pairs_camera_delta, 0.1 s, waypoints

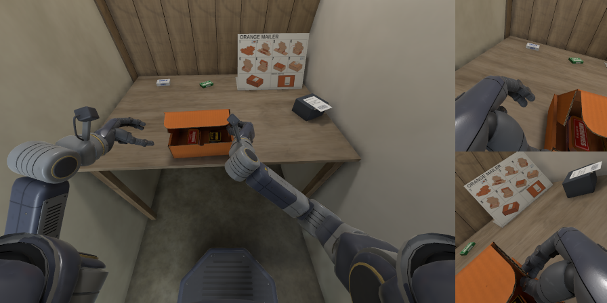R 15 -95 578, -53 -30 79, 81 -45 37, 2, tips 14 37 124, 21 54 126, 7 53 125, -10 43 56, -22 41 51. L -271 -57 495, 57 6 82, 58 68 -45, 73, tips 15 -3 124, 24 -91 126, 6 -90 125, -10 -40 66, -22 -40 59. Base. Head 0 50. Camera 497, 0 -64 -77

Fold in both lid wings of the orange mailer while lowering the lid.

R: position x=-2 y=+2 z=+2 rotation rx=-0.5 ry=-0.5 rz=-0.7 grip=-2 thumb thumb_x=+2 thumb_y=+18 thumb_z=-6 index index_x=-1 index_y=-17 index_z=-7 middle middle_x=-1 middle_y=-8 middle_z=-4 ring ring_x=+0 ring_y=-1 ring_z=+0 little little_x=+1 little_y=-2 little_z=+2 | L: position x=+5 y=-30 z=-30 rotation rx=-3.4 ry=-2.8 rz=+22.6 grip=+1 thumb thumb_x=+0 thumb_y=+0 thumb_z=+0 index index_x=+0 index_y=+0 index_z=+0 middle middle_x=+0 middle_y=+0 middle_z=+0 ring ring_x=+0 ring_y=+0 ring_z=+0 little little_x=+1 little_y=+1 little_z=+1 | base forward=+0 left=+0 turn_left=+0.0 | head pan=+0.6 tilt=-0.3
